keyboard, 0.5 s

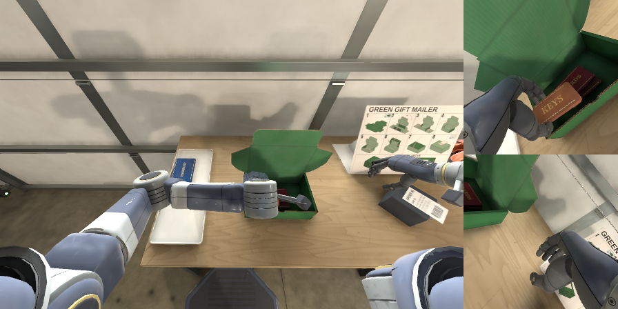R 491 459 288, -1 99 14, -47 -13 87, 33, tips 15 23 124, 21 71 125, 4 71 125, -13 71 122, -27 74 110. L 85 509 257, -4 100 0, -18 0 -98, 43, tips 15 -15 124, 24 -74 126, 7 -72 125, -10 -43 56, -22 -42 51. Base. Head 0 49. Camera 1401, 0 75 66, 100 0 0

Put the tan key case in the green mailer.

L> d60 f11 w43 q8 x15
